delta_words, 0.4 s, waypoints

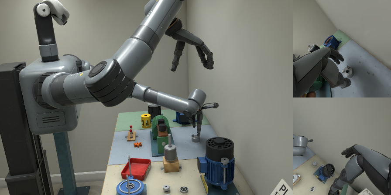R 138 190 941, 0 100 0, 99 0 15, 96, tips 17 -13 122, 29 106 123, 6 107 125, -18 107 121. L 220 589 1312, 0 100 0, -2 0 -100, 62, tips 17 -7 123, 27 -86 124, 6 -86 125, -13 -40 67. Camera 668, -2 30 95, 100 7 0

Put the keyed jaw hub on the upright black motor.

R away 1 tipaway 0 L left 6 down 46 away 10 tipaway 0 close 7t500495500i500504500m500503500r500500499
